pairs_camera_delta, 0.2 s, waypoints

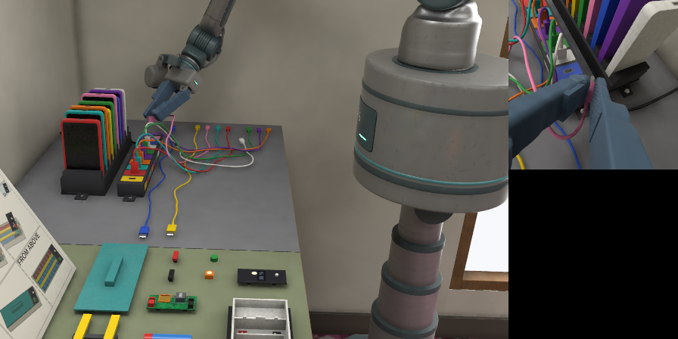R -256 -133 1421, -51 80 -32, -79 -28 55, 7. Base. Camera 539, 4 -91 -40

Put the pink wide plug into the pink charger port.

position x=+26 y=-24 z=-13 rotation rx=+0.4 ry=-2.5 rz=-1.2 grip=-7 | base forward=+0 left=+0 turn_left=+0.0
